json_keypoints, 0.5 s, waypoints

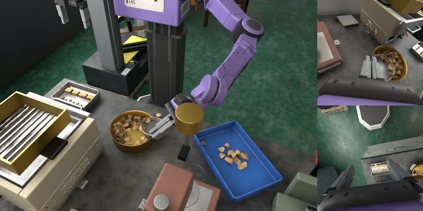R 429 -133 246, 0 0 -100, 0 100 0, 94. L 684 320 88, 58 -59 -56, -66 -75 10, 6. Camera 1101 538 668, -64 -32 -70, -42 91 -3
{"right": {"points": [428.9, -133.1, 366.5, 429.0, -189.9, 246.4, 429.0, -75.9, 246.5]}, "left": {"points": [614.3, 390.2, 155.5, 675.5, 309.9, 89.3, 692.8, 329.6, 86.6]}}

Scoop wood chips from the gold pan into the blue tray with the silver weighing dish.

{"right": {"points": [428.6, -133.1, 366.4, 428.8, -190.0, 246.4, 428.8, -76.0, 246.5]}, "left": {"points": [587.9, 513.1, 168.5, 662.9, 455.0, 94.1, 674.8, 476.0, 93.6]}}
